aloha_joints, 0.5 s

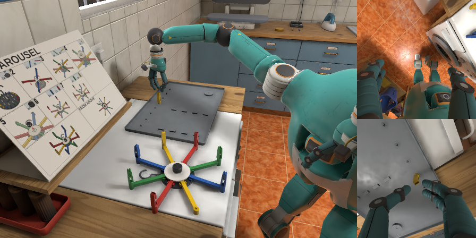R joints 104 121 -89 73 -70 88 -127, 340 -693 88, -1 1 -100, 22 -98 -1, 23, tips 0 -21 145, 12 19 146, -12 19 147. L joints 118 64 -43 124 -58 112 6, 346 136 206, 0 0 -100, 0 -100 0, 126, tips 0 75 145, 12 -74 147, -12 -74 147. Torso joints 382. Base. Camera 807 272 589, -43 -73 -54, -86 51 -1
[2.054, 1.117, -0.751, 2.162, -1.020, 1.955, 0.105, 1.00, 0.000, 0.075, 0.145, 0.012, -0.074, 0.147, -0.012, -0.074, 0.147, 1.822, 2.111, -1.558, 1.281, -1.224, 1.537, -2.221, 0.18, 0.000, -0.021, 0.145, 0.012, 0.019, 0.146, -0.012, 0.019, 0.147, 0.382, 0.000, 0.000, 0.000]

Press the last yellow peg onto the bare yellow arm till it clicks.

[2.055, 1.116, -0.751, 2.162, -1.020, 1.955, 0.105, 1.00, 0.000, 0.075, 0.145, 0.012, -0.074, 0.147, -0.012, -0.074, 0.147, 1.809, 2.108, -1.575, 1.285, -1.219, 1.508, -2.231, 0.17, 0.000, -0.019, 0.145, 0.012, 0.017, 0.146, -0.012, 0.017, 0.147, 0.382, 0.000, 0.000, 0.000]
